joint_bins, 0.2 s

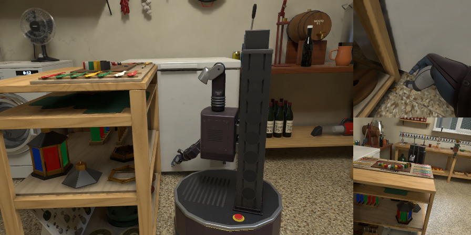R joints 8 67 -55 86 -25 -35 173, 437 -430 135, 61 28 -74, 42 -91 0, 10, tips 13 24 105, 13 55 106, 5 37 62, -8 34 55, -18 33 50. Torso joints 78. Base. Camera -140 1135 944, 31 -91 -27, -95 -32 -2

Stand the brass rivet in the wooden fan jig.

128 128 128 128 128 128 128 31 128 128 128 128 128 128 128 128 128 128 128 128 128 128 128 114 128 128 128
